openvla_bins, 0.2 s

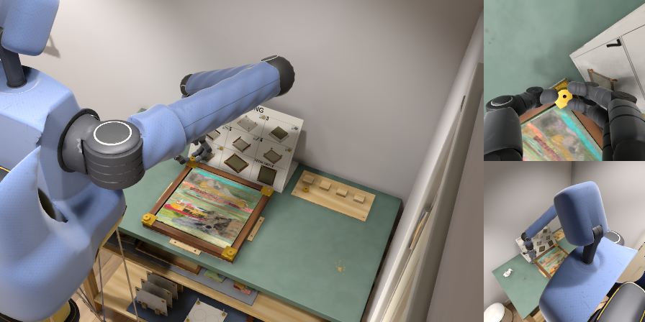R -198 -3 2175, -5 71 70, 89 -29 36, 13, tips 0 -21 158, 15 14 160, -15 16 160. Base. Camera 1571, 5 -72 -70

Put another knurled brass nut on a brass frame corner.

128 129 129 128 128 128 0 128 129 128 128 126 126 128 125 127 128 128 128
